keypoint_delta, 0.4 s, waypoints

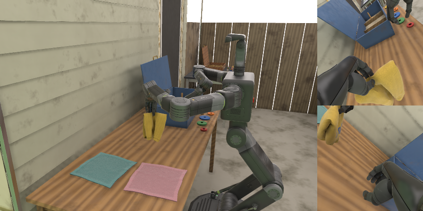R 215 574 1640, 0 100 1, -94 0 33, 29, tips 15 25 124, 21 69 125, 4 69 125, -13 70 122, -28 72 109. L -27 541 1467, 0 100 0, -4 0 -100, 2, tips 15 -41 122, 21 -58 125, 4 -58 124, -13 -55 122, -28 -56 110. Base. Camera 1572, 0 31 95, 100 -1 0

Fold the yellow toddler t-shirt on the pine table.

R498499501505501499496501502t500500500i500500500m500500500r500500500l500500500 L503500502501499504500499495t501493497i500506498m500501500r500499500l500500500 B500500500
